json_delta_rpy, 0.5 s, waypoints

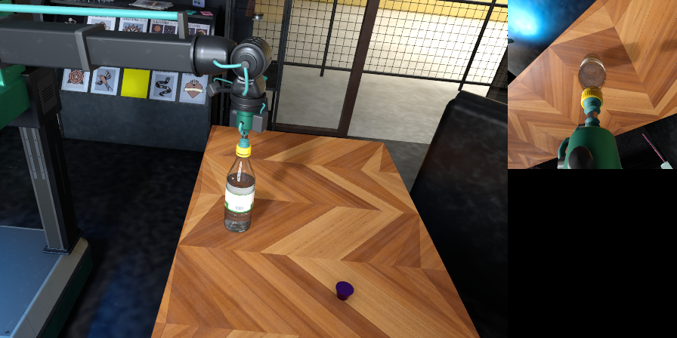R 224 844 209, 0 1 -100, -93 38 0, 0. Camera 963 855 625, -85 2 -53, -4 99 9

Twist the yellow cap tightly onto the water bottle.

{"arm": {"position": {"x": -0.2, "y": 0.0, "z": -16.4}, "rotation": {"roll": -0.5, "pitch": 0.1, "yaw": -59.5}}}
